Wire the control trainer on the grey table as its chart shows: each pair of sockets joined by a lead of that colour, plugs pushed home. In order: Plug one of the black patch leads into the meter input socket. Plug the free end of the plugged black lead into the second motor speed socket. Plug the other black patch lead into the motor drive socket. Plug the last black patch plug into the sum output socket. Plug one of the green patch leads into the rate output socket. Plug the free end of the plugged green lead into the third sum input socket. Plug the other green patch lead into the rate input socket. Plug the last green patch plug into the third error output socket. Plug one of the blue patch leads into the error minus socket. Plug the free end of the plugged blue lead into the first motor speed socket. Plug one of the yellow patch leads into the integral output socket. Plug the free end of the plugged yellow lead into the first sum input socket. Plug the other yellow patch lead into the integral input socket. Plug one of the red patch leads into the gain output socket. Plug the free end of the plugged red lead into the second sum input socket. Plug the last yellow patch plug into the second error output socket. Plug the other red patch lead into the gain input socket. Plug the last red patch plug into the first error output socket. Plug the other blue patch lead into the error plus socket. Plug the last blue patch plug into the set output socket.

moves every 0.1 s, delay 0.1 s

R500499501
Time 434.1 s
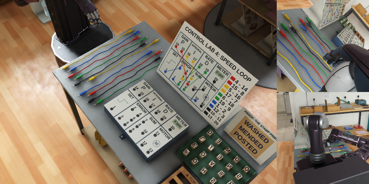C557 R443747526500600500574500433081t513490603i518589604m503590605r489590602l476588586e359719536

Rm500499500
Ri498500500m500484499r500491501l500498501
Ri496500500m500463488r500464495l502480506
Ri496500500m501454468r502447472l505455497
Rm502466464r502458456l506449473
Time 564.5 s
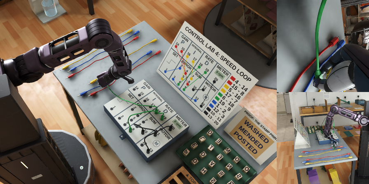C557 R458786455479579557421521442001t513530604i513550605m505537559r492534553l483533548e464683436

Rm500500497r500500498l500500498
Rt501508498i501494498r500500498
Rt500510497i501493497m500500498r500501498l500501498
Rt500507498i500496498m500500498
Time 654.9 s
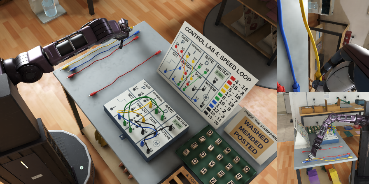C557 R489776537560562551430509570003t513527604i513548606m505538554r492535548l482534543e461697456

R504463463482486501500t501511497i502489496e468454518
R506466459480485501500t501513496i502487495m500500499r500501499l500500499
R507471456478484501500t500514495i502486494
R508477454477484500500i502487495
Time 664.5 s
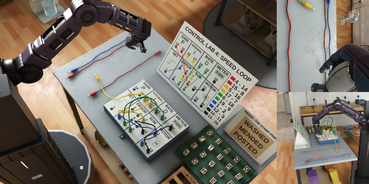C557 R499753484539587531409530530013t513522604i513557605m506536562r492534555l482533550e451670451

R490510561525522500500
R490517562522520499500
R490524559520517499500
R491532549515513499500
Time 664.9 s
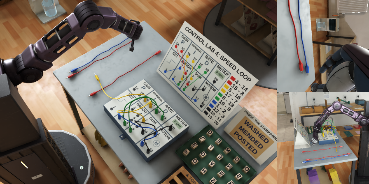C557 R496758512552572546426512566013t513522604i513557605m506536562r492534555l482533550e459678445

R492535538509508500500
R494530524505504500500
R496521513
R497511504
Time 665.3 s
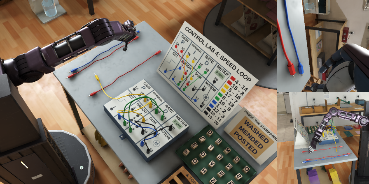C557 R495769525557566548433504574013t513522604i513557605m506536562r492534555l482533550e464691445

R498504501
hold
hold
hold
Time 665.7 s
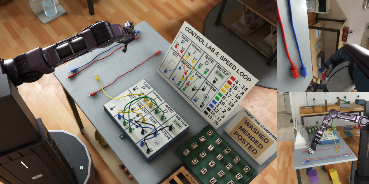C557 R495772526558566549433503575013t513522604i513557605m506536562r492534555l482533550e465694446

R499506502501500498500t500503500i500497500
R500514504502499497500t501510498i502490498m500500498r500500499l500500498
R501523505504499496500t500504499i500495499m500501500r500500501l500500499
R502528505505499495500t500498501i500502501r500500501l500500501
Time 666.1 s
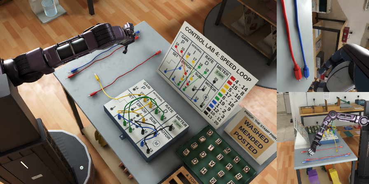C557 R495778527559562551433504574003t513528603i514551604m506536561r492534555l482533549e465700447

R501526503504499495500i499505501l500500501
R500521501
R499513500501500499500
R498508499
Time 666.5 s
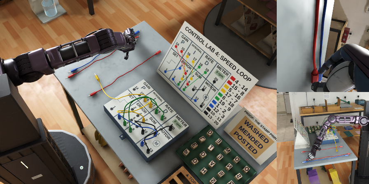C557 R496786529561558554432504573010t513524605i513555605m506537562r492534556l482533550e465707449

R499503499
hold
hold
R499501498
R499501497t500507500i500496501
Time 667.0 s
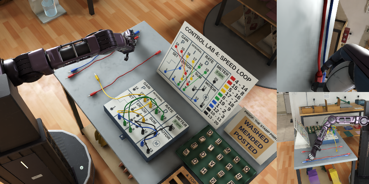C557 R496787528562557554432503574011t513523605i513556605m506537562r492534556l482533550e465709450

Ri501496500
Rt500506500i501493500
Rt500506499i501491499
Rt500506499
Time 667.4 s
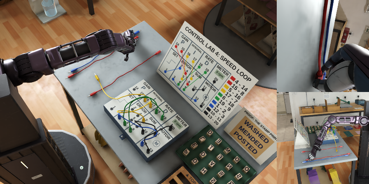C557 R496787528562557554432503574004t513529605i512555606m506537562r492534556l482533550e465709450

Rt500503499i501493498
Rt501507497i502488496m500499499r500500498l500500499
R499502499t501512495i503483494m500500497l501500498
Rt501514495i503483494r500500497
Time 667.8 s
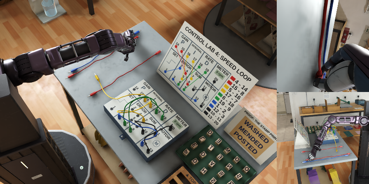C557 R496787528562557554432503573002t513531605i513553606m506537562r492534555l482533550e465709450

Rm500500497l501500498
Rm500500497r500500498l501500498
Rr500500498l500500498
Rm500500497r500500498l500500498
hold
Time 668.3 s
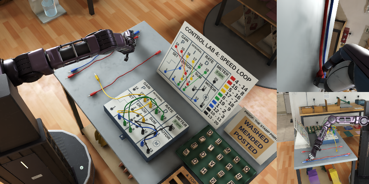C557 R496787528562557554432503574000t513532604i513552606m506537557r492534551l483533546e465709450

R499499498m500500498r500500498l500500498
R499495498m500500498r500500498
R500488496497499499500
R499480494495497500500t501509497i502489497m500501498r500501498l500501499
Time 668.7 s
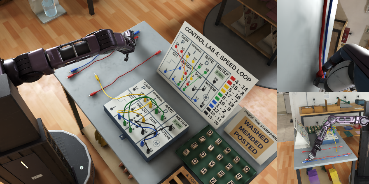C557 R496785527562558553432505573000t513532604i513552606m506537554r492533549l482533544e465706449

R499474489493494500500t500505498i501493498m500500499r500501499
R500470485491492501500t500506498i501492498m500500501r500501500l500501500
R502466481488490501500r499501500
R501463477485488501500t500509497i501491497e482456510
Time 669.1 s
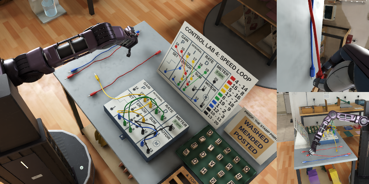C557 R496776522557564552426511566001t513531604i513552606m506537554r492534548l482534544e465697447

R501463474482487501500t501510497i502489497r500501499e476458518
R500466471480485501500t501511496i502488496m500500499r500501499l500501499e475467521
R501471468478484500500t501513496i502487496
R502475465477484499500t501514495i502486495
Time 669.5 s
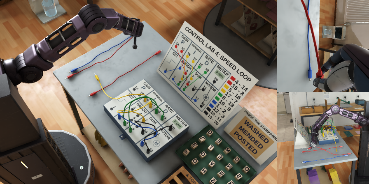C557 R497762511546576545415525546001t513531604i513551606m506537554r492536548l482535543e457680452

R502480465478485497500
R502485465479486496500
R502489466480486495500
R502492467481486494500
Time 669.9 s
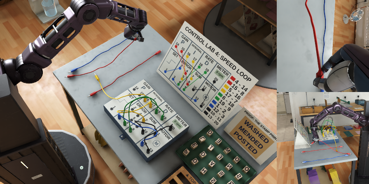C557 R497755496542586529409538518000t513532604i513551606m506537553r491536547l482535543e450673458

R501495467482486494500
R500497467482486493500
R500499466483486493500e488499513
R501500467483486494500
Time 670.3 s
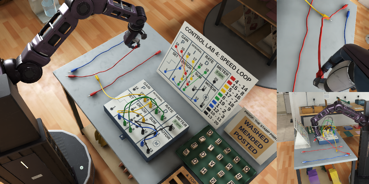C557 R498753482545588516413547488000t513532604i513551606m506537553r491536547l482535543e445671461

R501501466483486495500
R501501464483486496500
R501501461483486497500
R502500459482487499500
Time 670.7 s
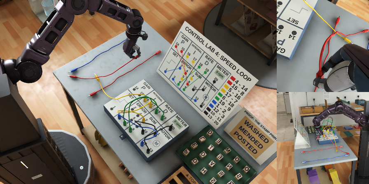C557 R499754467549587505421546460000t513532604i513551606m506537553r491536547l482535543e440670465

R502501457480488500500
R502504455479488501500
R502506457480490502500e501517513
R502507460481492503500
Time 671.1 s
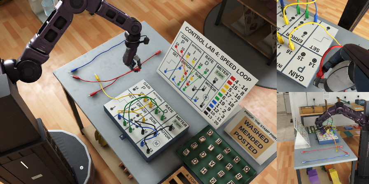C557 R500755449548587489430531436000t513532604i513551606m506537553r491536547l482535543e439672469

R502508464482494503500t501511496i502488496
R501509468484497503500t501510496i502489496
R501510475487499503500t500506498i501493498
R501511482490500503500m499500501r500500501l500499501
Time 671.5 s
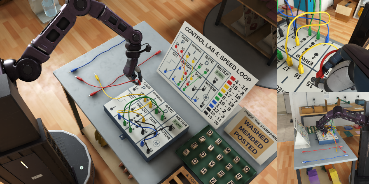C557 R500759433545584470434509426001t514531604i513551606m506537553r491536547l482535543e442682473

R500510487493500503500
R499508493495501502500i501492498m500500502
R499505497
R499504498499501501500
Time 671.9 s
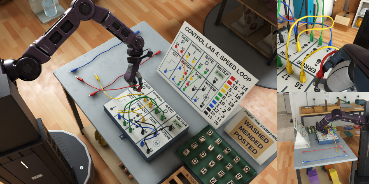C557 R501762429542583464433501426001t514531604i513551606m505537555r491536548l481534544e444686473

R499502499
hold
hold
R499500500
R499501500498500501500
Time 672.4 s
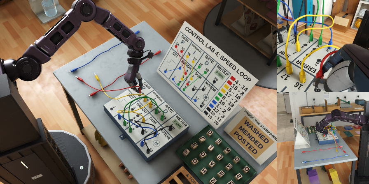C557 R501763429541584463433500426001t514531604i513551606m506537555r491536548l481534544e445688473

R499503500497500503500
R499505500497500503500e508506495
R499505500497500503500e509505494
R500505500
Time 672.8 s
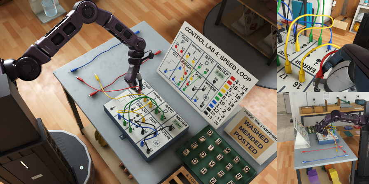C557 R501765429538584460433495426001t514531604i513551606m506537555r491536548l481534544e447689472

R499505500
R499505501
R499504500
R499503499
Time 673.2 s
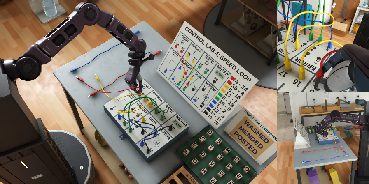C557 R501767429537583459433493426001t514531604i513551606m506537555r491536548l481534544e448691471

Ri501491497r500499501l501500501
R499501500t499509498i501490497
R499501500500500501500t499510497i502489496m500500499r500500499l501500500
Rt499512496i502488496m500500498l500501499
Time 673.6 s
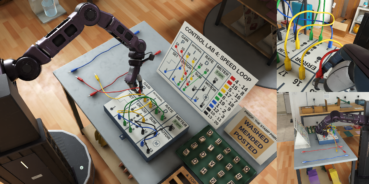C557 R501767429537583459433493426001t514531605i513551606m506537555r492535549l482534545e448691471

Rt499513495i502487495
Rt501521491i504479491
R499502500502500501500t503532482i507468481
R500502500503500503500t504538476i509462475
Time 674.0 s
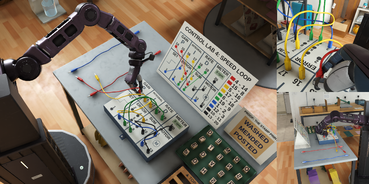C557 R501768429536584460433493426000t514532604i513550605m506537553r492535548l482535544e449691471

R500503500503500504500i509462474r500501499
R501504501503500503500l500500499
R501507502t503535477
R501509503501501501500
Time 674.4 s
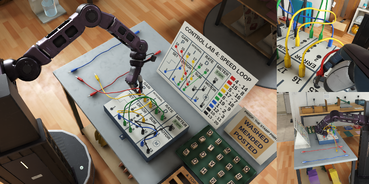C557 R501769429533587462433493426000t515534604i513551606m506537553r492536547l482535543e450691469

R501510504
R502513503t502533479i509459473
R502512502t501531480i510458471
R501511502t499527483i510456470
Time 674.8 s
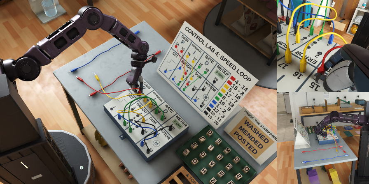C557 R502772430532587462433493426000t517538602i512555606m506537553r492536547l481535543e452693468

Rt499527483i510456471
hold
hold
R498504499t498517492i506469487
R497502498t500503499i501494499
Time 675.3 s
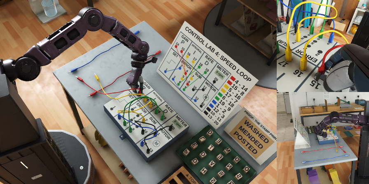C557 R502772430532587462433492426000t517539602i512556606m506537553r492536547l481535543e452694468

R496500497t500499500i500502500
R496499496501500500500t500498499i500505500
R496498496t498492500i500506500m500500501r500499501l500500501
Rt496489501i500503500m500499505r500500503
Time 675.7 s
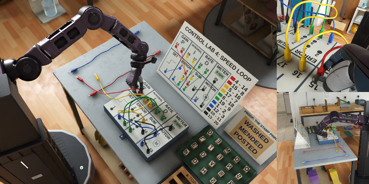C557 R501772430532587463433493426001t518534603i513557606m506537553r492536547l481535543e451693468

Rt495488501i500498500m500500505r500499504l501498504
Rt496492501m500500505r500497504l501497504
R499499500t498497501m499500504r500498503l501499504
R497494501502499500500m499500502r500499503l500500503
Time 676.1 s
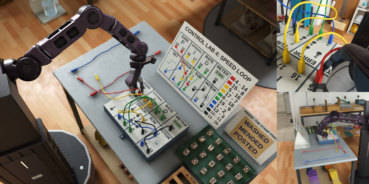C557 R501772429532587463433493426014t513521604i513558606m506537558r492534551l482533546e451692469

R494485503506498499500t500501500m500500502
R487474507514495501500m500500502r500500502
R477464512522492504500l500500501
R464463514527492509500
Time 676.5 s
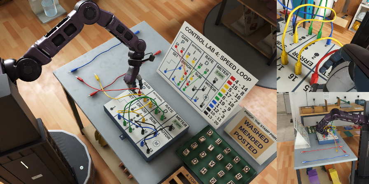C557 R498766431533590473436500423013t513521604i513558606m505536562r492533554l482533549e447684469

R451471516529492516500r500500501
R443483518526493521500
R438493520522494525500
R435501522519494526500e501484468
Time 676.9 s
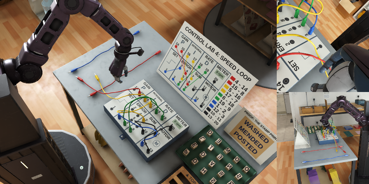C557 R480754439516598513442520421013t513521604i513558606m505536562r492533555l482533550e438659454

R434505523518494527500e507493473
R435510522516494528500
R437517523515494529500
R445527521512494529500
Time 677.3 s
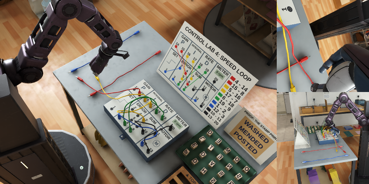C557 R452756450479590539442520421013t513521604i513558606m505536562r492533555l482533550e440654442

R457535517508494527500
R469536513504495523500
R483529507501497516500
R491518503499499509500
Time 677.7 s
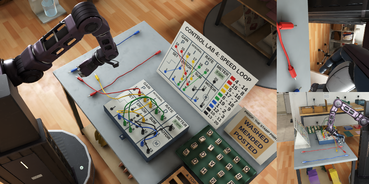C557 R433768457446570546442509419013t513521604i513558606m505536562r492533555l482533550e455670441

hold
R498502500
hold
R500500500
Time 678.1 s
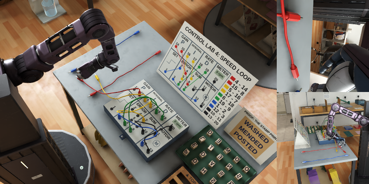C557 R431773458440566545442504418013t513521604i513558606m505536562r492533555l482533550e459677443

R500501500i500497499
R498505500501499500500t500505499i501493498m500500499r500501499
R496512501503499500500t499500500i500499500m500500501r500501500
R495522502504499502500t500504499i500496499m500500499
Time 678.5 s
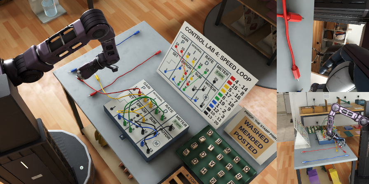C557 R431774458440565545443504418011t513522604i513555605m505536562r492534555l482533550e459678443

R494529502504498505500t501509498i501491498m500500498r500500498l501500498
R495528501503498506500t500499501i500502501m500501500r500499500l501500500
R497522500501499505500i499505501m500500501r500500501l500500501
R498513500500499503500
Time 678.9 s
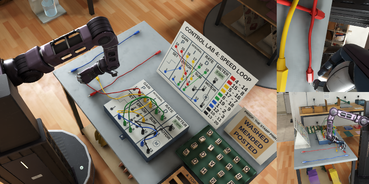C557 R429784459435559547444505417002t513528603i514549604m505537561r492534554l482533549e464690445

R499507500t500498500
R499503500
hold
hold
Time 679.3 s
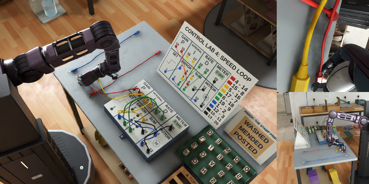C557 R429787459433557547445504416010t513523604i513555605m505537562r492534556l482533550e465695446

R500501500i500501501
Ri500502501
Rt500505500i500496500
Ri501495500
Ri501494500
Rt500504500i501493500
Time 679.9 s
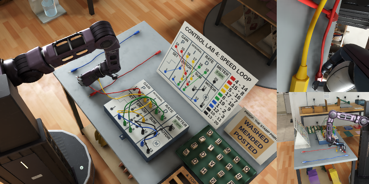C557 R429787459432557547445503416005t513527604i513553606m505536562r492534556l482533550e465695446

Rt500504500i501492499
Rt500501500i501495499
Rt501505498i502490497m500500499r500500499l500500499
Rt501510496i503485494m500500497r500500497l501500498
Rt501513495i503483493
